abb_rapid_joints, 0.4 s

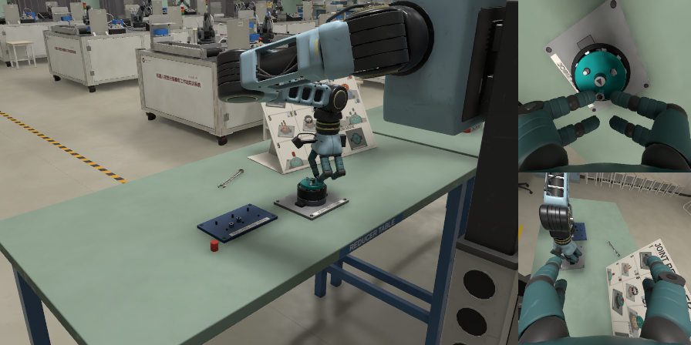R joints 1 65 17 125 -69 73 -141, 416 -218 346, 30 76 -57, 95 -22 21, 112, tips 19 -66 131, 19 66 131, -19 66 131, -19 -66 131. L joints 75 16 -106 106 70 -75 -116, 337 -8 56, 0 0 -100, 86 -50 0, 15, tips 19 14 109, 19 -17 111, -19 -14 109, -19 14 109. Torso joints 774. Base. Camera -345 885 525, 67 -64 -37, -70 -72 -1
T_ROB_R: MoveAbsJ [0.7,65.2,17.2,125.3,-68.8,73.4,-141.1], vmax, fine, tool0;
T_ROB_R: g_MoveTo 111.7;
T_ROB_R: Set_thumb [18.6,-65.9,131.1];
T_ROB_R: Set_index [18.6,65.7,131.2];
T_ROB_R: Set_middle [-18.6,65.7,131.2];
T_ROB_R: Set_ring [-18.6,-65.7,131.2];
T_ROB_L: MoveAbsJ [74.7,16.3,-105.7,105.5,69.7,-75.4,-116.3], vmax, fine, tool0;
T_ROB_L: g_MoveTo 15.0;
T_ROB_L: Set_thumb [18.6,13.8,109.2];
T_ROB_L: Set_index [18.6,-17.4,110.6];
T_ROB_L: Set_middle [-18.6,-13.8,108.8];
T_ROB_L: Set_ring [-18.6,14.1,108.9];
Set_torso [773.9];
Set_base [0.0,0.0,0.0];

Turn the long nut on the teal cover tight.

T_ROB_R: MoveAbsJ [-0.1,64.8,18.3,125.7,-68.9,73.8,-141.0], vmax, fine, tool0;
T_ROB_L: MoveAbsJ [74.8,16.5,-107.3,110.1,68.0,-75.5,-111.7], vmax, fine, tool0;
T_ROB_L: g_MoveTo 12.4;
T_ROB_L: Set_thumb [18.6,14.0,109.3];
T_ROB_L: Set_index [18.6,-14.8,109.0];
T_ROB_L: Set_middle [-18.6,-13.4,108.2];
T_ROB_L: Set_ring [-18.6,14.3,109.1];
Set_base [0.2,0.1,0.0];
